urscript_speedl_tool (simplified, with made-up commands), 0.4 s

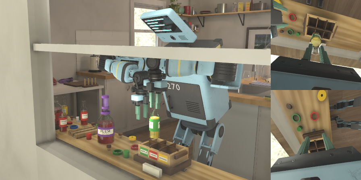R 36 401 1452, 1 100 -1, 71 0 70, 44. L 94 307 1303, 0 100 -1, 70 -1 -71, 25. Base. Camera 599, 0 18 98, 100 0 0

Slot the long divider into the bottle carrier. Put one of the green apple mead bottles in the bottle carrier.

right: speedl(in_tool([0.212, 0.043, -0.091, 0.00, 0.00, 0.00]), a=5)
right: rq_move(154)
left: speedl(in_tool([0.017, -0.079, 0.045, 0.00, 0.00, 0.00]), a=5)
left: rq_move(228)
set_base([0.000, 0.000, 0.000])
